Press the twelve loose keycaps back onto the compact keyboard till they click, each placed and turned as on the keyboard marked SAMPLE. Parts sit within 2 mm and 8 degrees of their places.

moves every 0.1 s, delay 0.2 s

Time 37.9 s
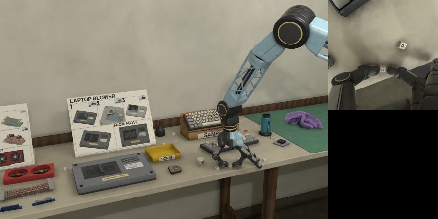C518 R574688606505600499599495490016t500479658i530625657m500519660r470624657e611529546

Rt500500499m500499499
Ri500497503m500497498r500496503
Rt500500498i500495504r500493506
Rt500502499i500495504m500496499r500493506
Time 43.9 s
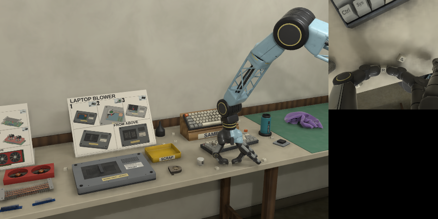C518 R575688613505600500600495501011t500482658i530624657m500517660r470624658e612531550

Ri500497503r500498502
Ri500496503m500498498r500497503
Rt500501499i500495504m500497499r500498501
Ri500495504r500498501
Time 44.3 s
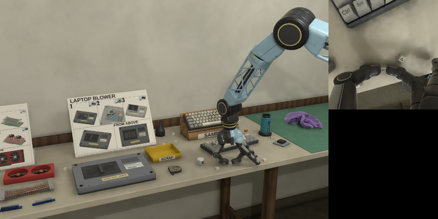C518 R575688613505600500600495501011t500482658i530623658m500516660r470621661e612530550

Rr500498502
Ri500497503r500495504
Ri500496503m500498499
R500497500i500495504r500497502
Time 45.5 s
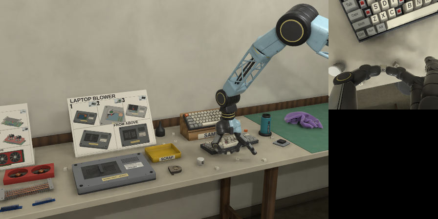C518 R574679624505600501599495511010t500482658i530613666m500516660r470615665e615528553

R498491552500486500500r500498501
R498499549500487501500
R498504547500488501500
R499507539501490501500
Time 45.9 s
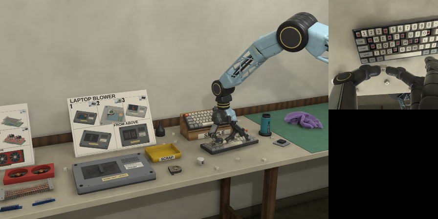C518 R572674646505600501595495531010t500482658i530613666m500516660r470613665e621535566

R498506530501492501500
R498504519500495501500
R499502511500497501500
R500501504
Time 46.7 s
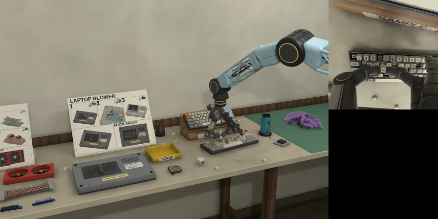C518 R571677663503600501589497546010t500482658i530613666m500516660r470613666e626551579

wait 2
R500503499
R500505499
R500508499
R499508499
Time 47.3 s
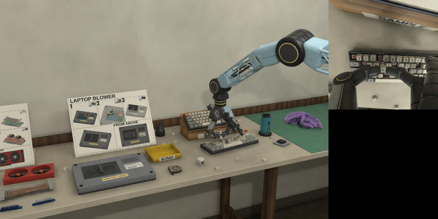C518 R571678663503600501589497545010t500482658i530613666m500516660r470613666e626551579

R500507499
R500505500m500499500
Rt500501500
Rt500499500m500501500
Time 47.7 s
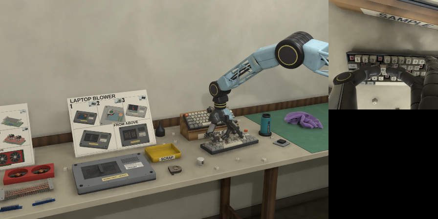C518 R571681663503600501589497545010t500482658i530613666m500516660r470613666e625553579

hold
Rt500498500
Rt500498500m500501499
Rt500497501m500502500
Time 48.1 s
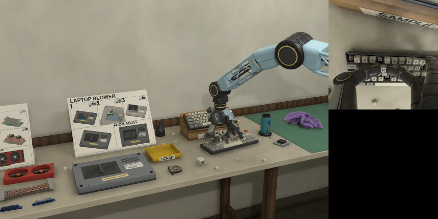C518 R571681663503600501589497545012t500482657i530613666m500517660r470613666e625553579

Rt500497501m500502500
Rt500497501
Rt500497501
hold
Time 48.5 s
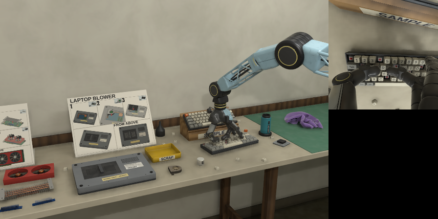C518 R571681663503600501589497545015t500480657i530613666m500519660r470613666e625554579

hold
R501497500501501498500t500498501
R504494501502501496500
R508493503503500495500t500499500i500502499r500502499
R511494505503499494500t500501500i500507495r500506495
R511497505502500495500i500509493r500508494
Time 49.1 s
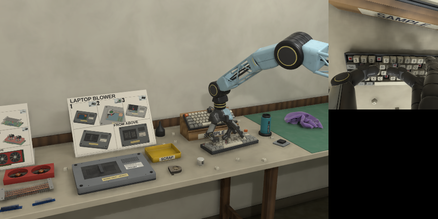C518 R572680663506600503589494544018t500478658i530613666m500519660r470613666e624553578

R507500503501500497500i500508493r500508494
R504503502i500506495r500506495
R500505501
R499508500i500502498
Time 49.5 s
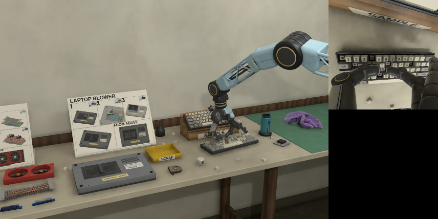C518 R576679665512599506589487545017t500478658i530621660m500519660r470621660e623553576

R499509499r500505496
R500507499r500505496
R500506500i500504496
Rt500498503i500505496
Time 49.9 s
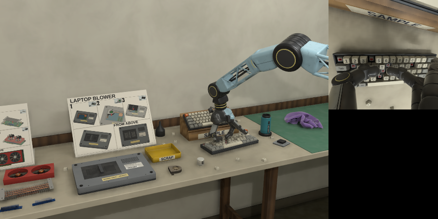C518 R576681665512599506588487545016t500480656i530622659m500519660r470620661e622555577

Rt500497503
R501504500
R501501500t500496504i500501499
R503497499
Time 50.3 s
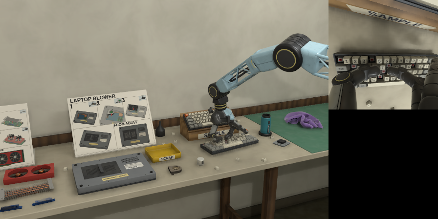C518 R576681665512599506588487545015t500481656i530624658m500519660r470624657e623555577

R508491492t500495504
R514486483500499500500t500496503
R522482473500498501500t500499500
R529483465499498501500t500502498
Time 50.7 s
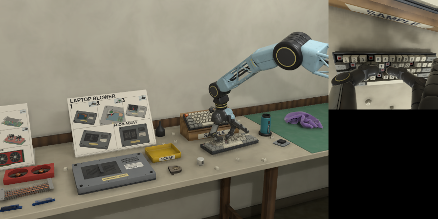C518 R577680664512599506588487545018t500478659i530625657m500519660r470624657e623552576

R533487460499498501500
R534491458498498502500
R535497457498497502500
R536502457498497501500
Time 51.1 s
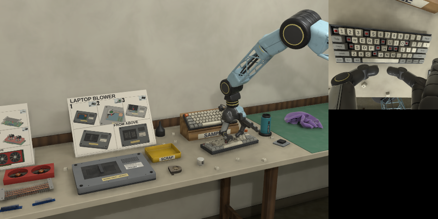C518 R589673651510599506587489548018t500477658i530625657m500519660r470624657e626530568

R535508457498498501500
R533511459498498501500e516479498
R529513464498498501500
R525512471499498501500
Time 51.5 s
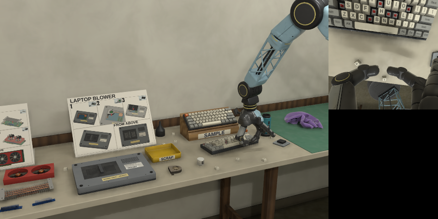C518 R604674632506600505586492551017t500478658i530625657m500519660r470624657e632515563

R516509479
R510506487499499500500
R504503495
hold
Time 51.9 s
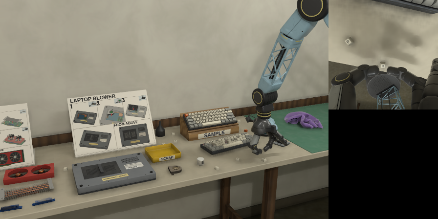C518 R614679620505600504584494554017t500478658i530625657m500519660r470624657e637510563

hold
hold
hold
hold
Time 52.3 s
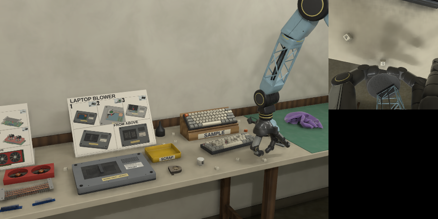C518 R615679619505600503584494554017t500478658i530625657m500519660r470624657e637510564

hold
R500502500
R501505500
R501510500
R501514500
R501516500
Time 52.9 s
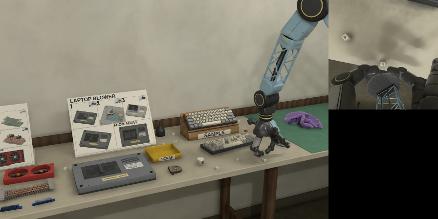C518 R616681619505600503584494554017t500478658i530625657m500519660r470624657e637510564

R500515500
R500511500
R500506500
R500502500
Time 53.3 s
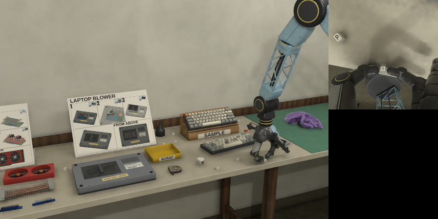C518 R616687619505600503584494554017t500478658i530625657m500519660r470624657e635515567

hold
Rt500501500m500499500
Rt500505500m500495500
hold
Rm500495500
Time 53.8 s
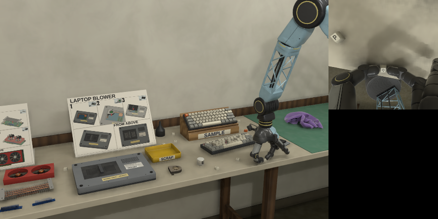C518 R616688619505600503584495554017t500479658i530625657m500519660r470624657e635516568

Rt500499500m500499500
Rt500500499i500497503m500498498r500498502
Ri500495504r500496503
Rt500502499i500495505m500497499r500495504
Rr500496503
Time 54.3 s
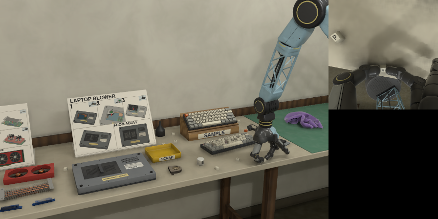C518 R616688619505600503584495554011t500481658i530624658m500515660r470624658e635516568

Ri500495504r500494505
hold
Rr500495504
R500497500
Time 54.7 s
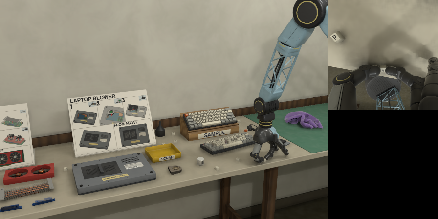C518 R616688619505600503584495554011t500481658i530618663m500515660r470618663e635516568

R500494501i500498501r500499500
R498488502
R494484504i500498501r500499500
R485483510500501500500
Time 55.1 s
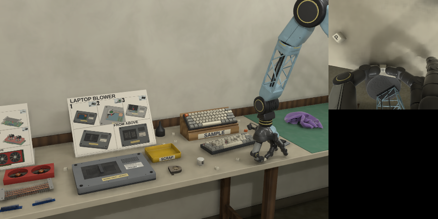C518 R616687619505600503584495554010t500481658i530615665m500515660r470614666e635515567

R475484517499502500500
R466484523499502500500
R462484526500502500500
R460485528500502501500e490514502
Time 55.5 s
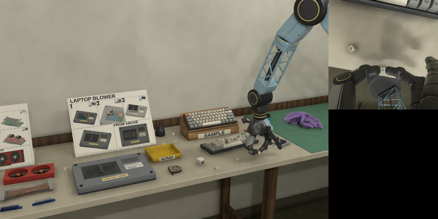C518 R608679624504600502585495553010t500481658i530613666m500515660r470613666e634513565

R459487529500502501500e491518505
R458491530500502501500e489523507
R457494529500502500500e487529508
R457499529500502501500
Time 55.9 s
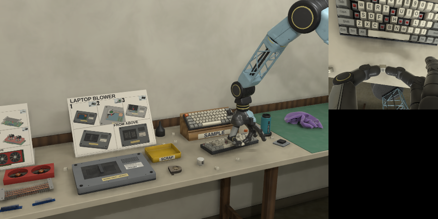C518 R588673637504600502587496550010t500481658i530613666m500515660r470613666e628522566

R458503529501502501500
R460506528501502501500
R462508525
R470509521501501501500
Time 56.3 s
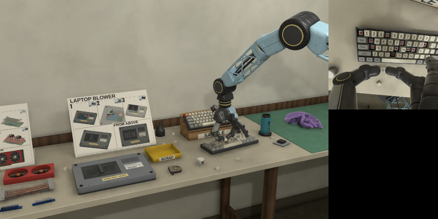C518 R572673648504600501588496547010t500481658i530613666m500515660r470613666e624534569

R477507516
R485504510500501501500
R492503505
R497502503
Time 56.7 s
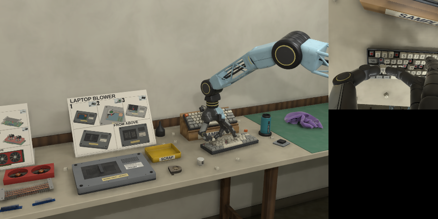C518 R560676656504600501589496546010t500481658i530613666m500515660r470613666e620552573

hold
R500499500501500501500
hold
hold
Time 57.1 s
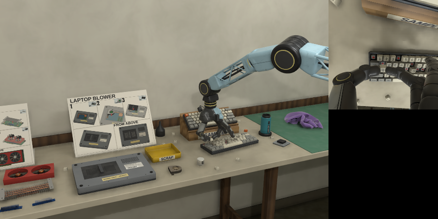C518 R559677657504600501589496545010t500481658i530613666m500515660r470613666e620556574

hold
hold
R500503500
R500506500
R500508500
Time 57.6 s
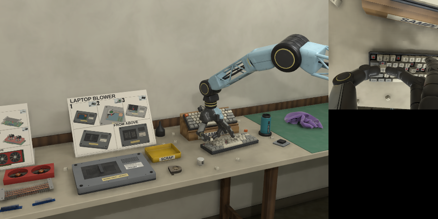C518 R559677657503600502589496545010t500481658i530613666m500515660r470613666e620555574

R500508500
R500507500
R500505500t500501500m500498499
Rm500499500
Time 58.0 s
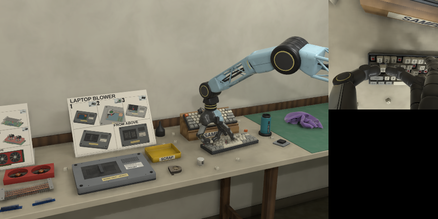C518 R559680657503600502589496545010t500481658i530613666m500515660r470613666e620557574

R500501500t500499500m500501500
hold
Rt500498500m500501500
Rm500501499
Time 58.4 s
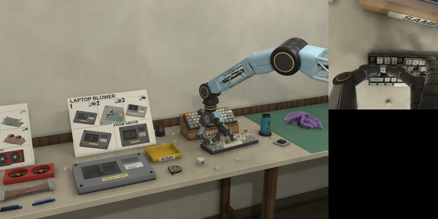C518 R558681657503600502589496545011t500481658i530613666m500516660r470613666e620558575

Rt500496500m500502499
Rm500502500
Rt500496501
hold
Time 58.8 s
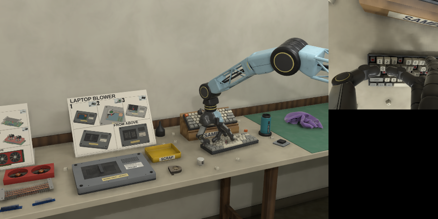C518 R559681657503600502589496545015t500479657i530613666m500517660r470613666e620558575

hold
Rt500498501
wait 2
R502497500501500498500
R504494500501500496500
R508493503502500495500t500500501i500502499m500501500r500502499
R512494506503500494500t500502500i500506495r500507495
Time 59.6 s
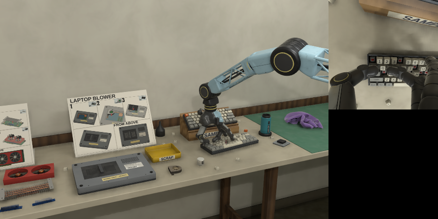C518 R559681657504600502589495545018t500477658i530613666m500518660r470613666e619558574

R511497505503500495500i500508494r500509494
R506500502i500508494r500508494
R503503501i500506495r500505496
R501505501500500499500t500501500r500503498
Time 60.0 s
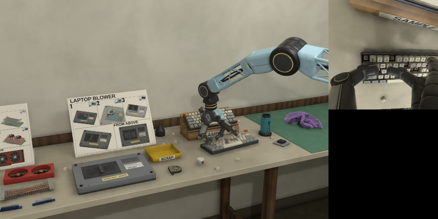C518 R563679659511599506588487545018t500477658i530618662m500519660r470619662e618558572

R500508500i500501499
R499509499r500501499
R500507500i500503497
Ri500504496
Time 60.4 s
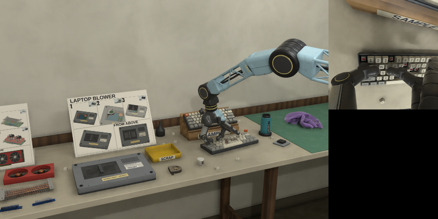C518 R564681659513599506588486545017t500479657i530620661m500519660r470624657e618560573

Rt500498503r500503498
Rt500497503i500503497
Rr500502498
R501501500t500497504
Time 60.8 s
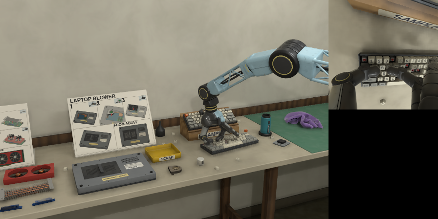C518 R563681659512599506588487545015t500480656i530621660m500519660r470623659e618560573

R502497499t500496504i500503497
R505492493500498500500i500503497
R509488485500496500500t500495503m500502500
R514485475500493501500t500496500i500503497m500503500
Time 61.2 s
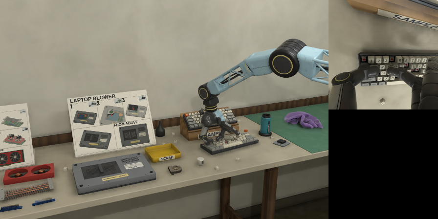C518 R564681659512599506588487545017t500479658i530619662m500519660r470625657e618559572

R519487466499490502500t500499499i500503497
R522490460498487502500t500500498i500503497
R525495456498486501500i500504497
R525502455498486501500
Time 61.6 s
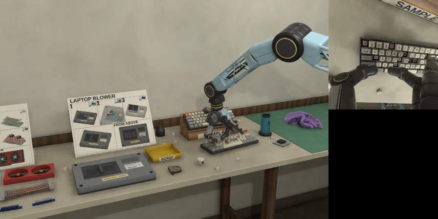C518 R569676649509599507584489554023t500475660i530617663m500521660r470625657e619541567

R524507456497487501500
R521509463497489501500i500505496
R517510471498491501500i500505496
R512508480498494501500i500504496
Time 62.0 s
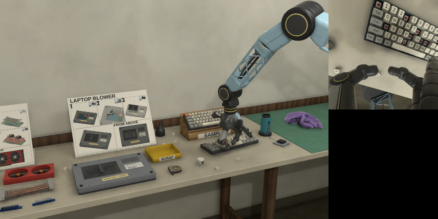C518 R580676630505600506571492570023t500476658i530620662m500522660r470625657e623524561

R507505488499497500500
R503502495i500503497
R500501498499499500500i500503497e503500504
R500500500e504500505
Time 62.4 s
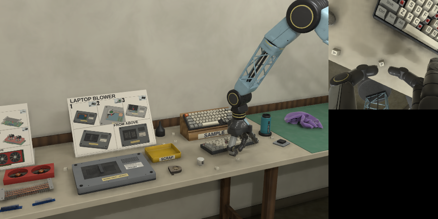C518 R585679621503600505564494577023t500476658i530621660m500522660r470625657e626519560

Re502500502
hold
Ri500503497
hold
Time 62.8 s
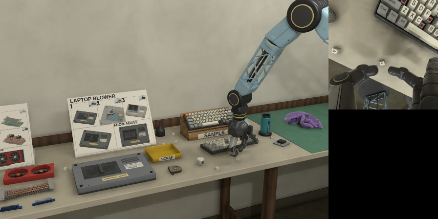C518 R586679621503600504563495578023t500476658i530621661m500522660r470625657e627519561

hold
Ri500503497
hold
Ri500503497
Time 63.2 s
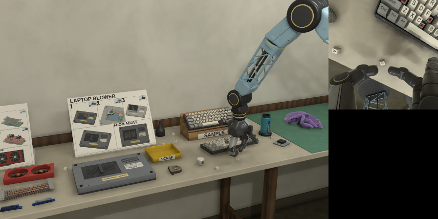C518 R586679621503600504563495578023t500476658i530618662m500522660r470625657e627519561

R500502500i500506494
R500504500
R500509500i500507494
R500513500
R500516500i500503497
R500516500i500503497
